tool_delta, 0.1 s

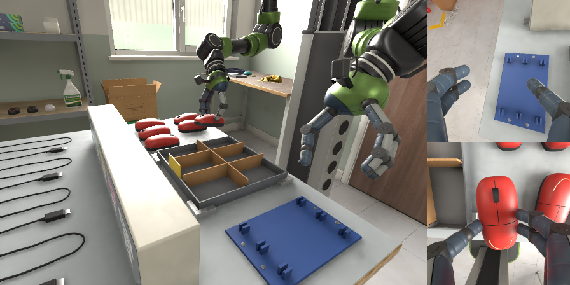R 3 247 772, -12 98 -15, -61 5 79, 43, tips 0 -30 144, 12 30 146, -12 31 146. L 192 160 303, -34 76 -56, -57 30 76, 79, tips 0 49 146, 12 -48 146, -12 -48 147. Camera 333, 2 41 91, 100 -4 0

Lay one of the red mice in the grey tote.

R515442479515522503485t500530489i500475492m500475492 L500500500500500500501t500500500i500499500m500500500
